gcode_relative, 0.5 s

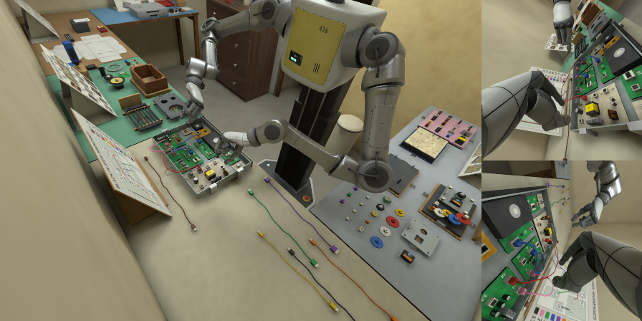R 557 -230 156, 74 6 -67, -4 100 4, 15, tips 15 29 134, 16 73 136, 7 47 80, -11 43 71. L 559 44 150, 45 -7 -89, -36 90 -25, 11, tips 15 -31 135, 17 -70 136, 6 -47 80, -11 -44 71. Base. Camera 896 491 760, -47 -48 -74, -77 63 7

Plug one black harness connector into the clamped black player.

T1 G91 G1 X9.5 Y103.2 Z29.9 A-1.6 B3.2 C7.5 S15.3
T2 G91 G1 X-7.4 Y120.3 Z-12.5 A-10.8 B12.6 C10.8 S11.3
